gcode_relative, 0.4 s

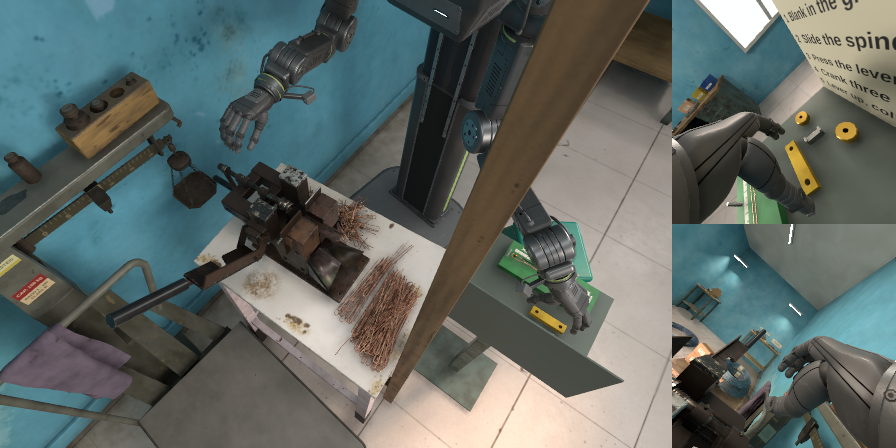R 536 -83 285, 64 18 -75, 72 20 67, 35, tips 12 15 105, 18 63 106, 3 63 105, -10 64 102, -23 65 92. L 268 571 77, 0 0 -100, 14 -99 0, 81, tips 13 11 103, 20 -88 104, 6 -90 105, -8 -34 55, -18 -33 50. Base. Camera 771 460 925, -33 -38 -87, -73 69 -2

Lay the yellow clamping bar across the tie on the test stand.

T1 G91 G1 X0.0 Y0.0 Z0.0 A0.0 B0.0 C0.0 S35.6
T2 G91 G1 X-0.1 Y2.3 Z-22.5 A0.0 B0.1 C0.5 S80.6
